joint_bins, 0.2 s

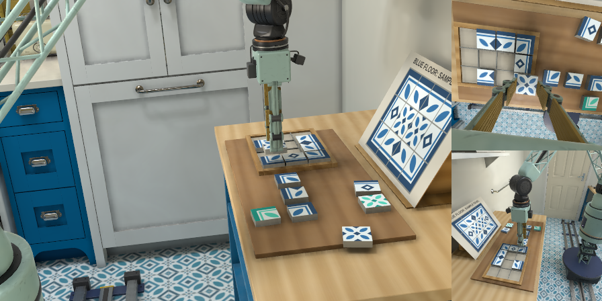R joints -42 45 92 0 44 44, 657 556 105, -1 -2 -100, -4 -100 2, 57. Torso joints 153. Camera 420 -867 667, 7 92 -38, 99 -11 -8

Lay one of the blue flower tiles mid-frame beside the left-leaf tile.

124 138 104 129 143 129 77 128
